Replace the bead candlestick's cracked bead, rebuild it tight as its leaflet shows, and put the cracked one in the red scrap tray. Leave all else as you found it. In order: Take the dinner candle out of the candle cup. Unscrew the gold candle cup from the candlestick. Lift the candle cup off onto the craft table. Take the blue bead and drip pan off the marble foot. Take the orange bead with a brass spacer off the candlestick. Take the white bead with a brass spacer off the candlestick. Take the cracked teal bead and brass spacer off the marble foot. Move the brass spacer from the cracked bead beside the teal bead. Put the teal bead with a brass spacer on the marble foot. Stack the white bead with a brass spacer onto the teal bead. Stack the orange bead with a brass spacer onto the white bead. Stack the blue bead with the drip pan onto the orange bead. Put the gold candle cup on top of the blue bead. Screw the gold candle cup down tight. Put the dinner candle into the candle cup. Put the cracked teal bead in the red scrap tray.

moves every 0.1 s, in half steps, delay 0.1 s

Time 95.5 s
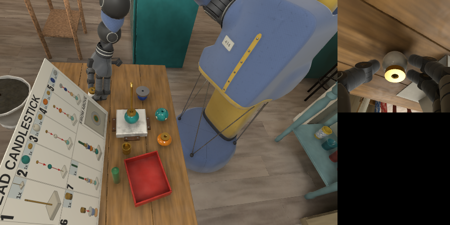C551 R444657390472594481556500417047t500465676i515534678m485534678e448531502

Rt500507499i500494499m500494499
Rt500502500i500499500m500498500
Rt500499500i500497500
Rt500501500i500499500m500498500
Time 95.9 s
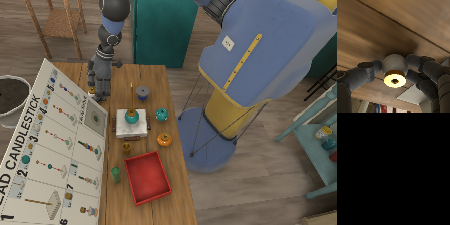C551 R444658390472594481556500417039t500469676i515530678m485531678e448531502

Rt500506499i500496500m500495499
Rt500511498i500493499m500491498
Rt500511497i500492498
Rt500512497i500491498m500490498
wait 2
R506476498
R509452495
R523424487e521460504
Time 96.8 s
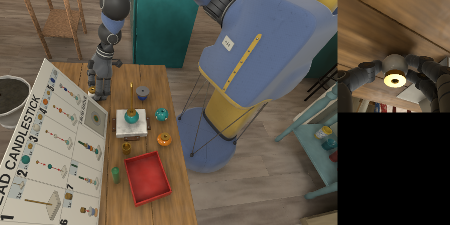C551 R445654389472594481557500417038t500470676i515529678m485531678e449529503

R535408476e526448491
R547402466e530444480
R551406464e531446475
R552408463e534448475
